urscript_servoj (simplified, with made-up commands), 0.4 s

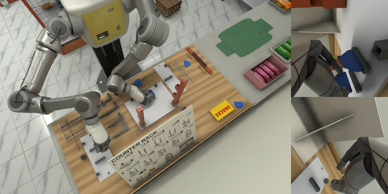R joints 45 63 -45 123 25 -88 41, 661 -347 937, 20 -46 -86, 97 19 13, 13, tips 15 30 134, 17 72 136, 7 47 80, -11 43 71. L joints 111 5 -120 109 78 -100 107, 538 20 843, 3 83 -56, -100 0 -5, 21, tips 14 -21 134, 17 -69 135, 7 -49 67, -11 -47 59. Torso joints 630. Base. Camera 839 -190 1701, -33 19 -92, 54 84 -2
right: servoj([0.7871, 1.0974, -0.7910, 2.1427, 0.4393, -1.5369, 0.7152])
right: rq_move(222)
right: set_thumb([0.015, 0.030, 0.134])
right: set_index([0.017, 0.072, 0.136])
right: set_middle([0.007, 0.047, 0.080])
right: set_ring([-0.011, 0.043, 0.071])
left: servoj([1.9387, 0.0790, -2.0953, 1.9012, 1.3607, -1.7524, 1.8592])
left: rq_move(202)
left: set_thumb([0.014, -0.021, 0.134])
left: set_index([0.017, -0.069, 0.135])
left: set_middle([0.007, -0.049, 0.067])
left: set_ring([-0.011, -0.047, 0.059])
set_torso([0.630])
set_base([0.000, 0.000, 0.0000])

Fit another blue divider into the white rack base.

right: rq_move(223)
right: set_thumb([0.015, 0.029, 0.134])
right: set_index([0.016, 0.072, 0.136])
left: servoj([1.9231, 0.0697, -2.1084, 1.8880, 1.3470, -1.7490, 1.8689])
left: rq_move(240)
left: set_thumb([0.015, -0.034, 0.131])
left: set_index([0.018, -0.057, 0.131])
left: set_middle([0.007, -0.049, 0.068])
left: set_ring([-0.011, -0.047, 0.060])
set_base([0.000, 0.000, 0.0001])
